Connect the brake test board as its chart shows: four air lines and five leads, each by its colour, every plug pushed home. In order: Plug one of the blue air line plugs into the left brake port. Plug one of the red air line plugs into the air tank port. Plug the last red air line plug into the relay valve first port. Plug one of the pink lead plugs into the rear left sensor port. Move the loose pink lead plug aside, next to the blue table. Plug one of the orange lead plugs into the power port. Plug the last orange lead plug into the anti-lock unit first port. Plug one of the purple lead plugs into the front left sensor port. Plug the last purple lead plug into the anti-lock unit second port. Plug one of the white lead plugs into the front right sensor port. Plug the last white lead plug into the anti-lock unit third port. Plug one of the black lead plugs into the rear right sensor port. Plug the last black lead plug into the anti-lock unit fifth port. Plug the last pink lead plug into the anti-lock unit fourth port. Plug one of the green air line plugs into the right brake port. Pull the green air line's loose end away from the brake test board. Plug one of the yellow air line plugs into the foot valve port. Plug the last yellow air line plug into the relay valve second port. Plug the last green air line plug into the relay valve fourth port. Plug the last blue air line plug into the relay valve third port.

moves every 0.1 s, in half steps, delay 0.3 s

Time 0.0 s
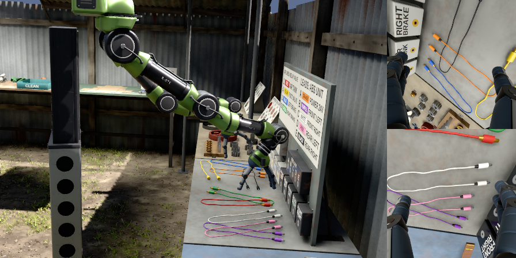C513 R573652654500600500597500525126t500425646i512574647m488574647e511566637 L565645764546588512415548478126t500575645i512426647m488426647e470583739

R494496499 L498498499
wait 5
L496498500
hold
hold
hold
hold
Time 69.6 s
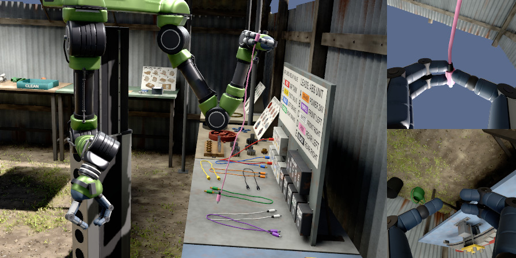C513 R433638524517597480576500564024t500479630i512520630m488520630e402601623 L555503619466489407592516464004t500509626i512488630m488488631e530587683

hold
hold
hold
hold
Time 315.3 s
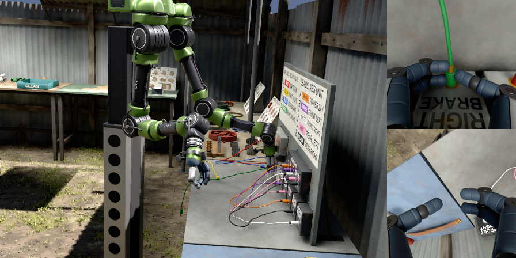C513 R513639611524596489542500591025t500479630i512520631m488520631e443601689 L611673764514599497515501599006t500512627i512489630m488488631e520595773

hold
hold
hold
hold
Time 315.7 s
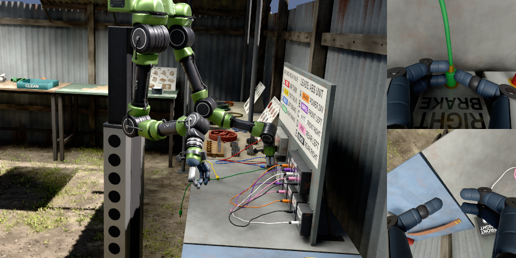C513 R513639611524596489542500591025t500479630i512520631m488520631e443601689 L611673764514599497515501599006t500512627i512489630m488488631e520595773

hold
hold
hold
hold
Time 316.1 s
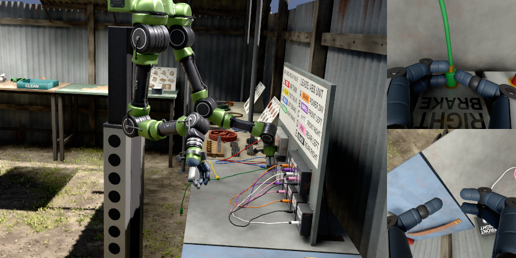C513 R513639611524596489542500591025t500479630i512520631m488520631e443601689 L611673764514599497515501599006t500512627i512489630m488488631e520595773

hold
hold
hold
hold
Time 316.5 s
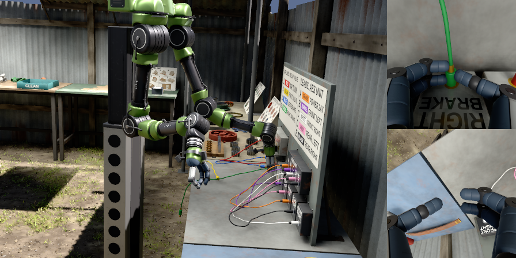C513 R513639611524596489542500591025t500479630i512520631m488520631e443601689 L611673764514599497515501599006t500512627i512489630m488488631e520595773

hold
hold
hold
hold
